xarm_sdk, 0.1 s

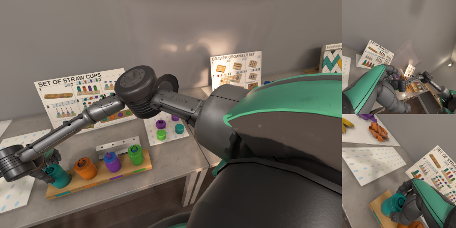R 524 97 116, -2 0 -100, 100 -3 -2, 50, tips 15 11 124, 21 74 125, 4 77 125, -13 71 121, -27 71 109. L 453 281 407, -59 -80 -9, -80 60 2, 82, tips 15 2 124, 21 -95 125, 4 -95 125, -12 -96 121, -28 -96 106. Base. Head -44 42. Camera 66 -58 613, 52 -52 -68, -70 -72 1
right.set_servo_cartesian([523.6, 96.8, 116.0, -179.1, -0.1, 88.2])
right.set_gripper_position(440)
right.move_thumb(15.1, 10.9, 124.3)
right.move_index(21.0, 74.5, 125.5)
right.move_middle(3.8, 76.8, 125.0)
right.move_ring(-12.8, 71.4, 121.1)
right.move_little(-27.4, 71.0, 109.2)
left.set_servo_cartesian([453.0, 280.6, 407.3, 169.3, -84.5, -115.9])
left.set_gripper_position(726)
left.move_thumb(14.8, 2.0, 124.0)
left.move_index(21.2, -94.8, 125.2)
left.move_middle(4.1, -95.1, 124.9)
left.move_ring(-12.3, -95.9, 121.5)
left.move_little(-28.1, -96.3, 106.5)
base.move(0.0, 0.0, 0.0)
head.move(-44.3, 42.5)

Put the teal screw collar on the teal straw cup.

right.set_servo_cartesian([525.1, 95.4, 112.8, -178.8, 0.4, 67.9])
right.set_gripper_position(312)
right.move_thumb(16.7, 34.3, 121.2)
right.move_index(20.4, 62.0, 123.2)
right.move_middle(3.7, 68.2, 123.3)
right.move_ring(-12.5, 69.6, 120.5)
right.move_little(-27.3, 70.9, 109.2)
left.set_servo_cartesian([453.8, 280.7, 406.6, 168.6, -84.5, -115.2])
left.set_gripper_position(724)
left.move_thumb(14.8, 1.9, 124.0)
left.move_index(21.2, -95.0, 125.2)
left.move_middle(4.2, -95.3, 124.9)
left.move_ring(-12.3, -96.0, 121.5)
left.move_little(-28.0, -96.4, 106.5)
base.move(0.1, 0.0, 0.0)
head.move(-44.2, 42.5)
